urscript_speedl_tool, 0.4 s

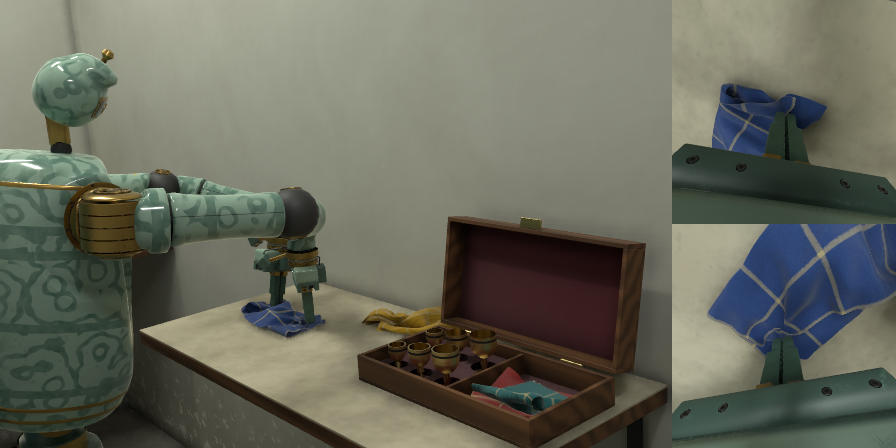R -104 570 1706, 2 100 -1, -14 1 99, 1. L -186 567 1834, -16 98 -13, 78 20 60, 2. Base. Camera 586, -2 21 98, 100 8 0

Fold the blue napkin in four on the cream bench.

speedl(in_tool([0.001, 0.000, -0.001, 0.00, 0.00, 0.00]), a=5) # right
rq_move(255) # right
speedl(in_tool([0.015, -0.004, 0.001, 0.00, 0.00, 0.00]), a=5) # left
rq_move(255) # left
set_base([0.000, 0.000, 0.000])
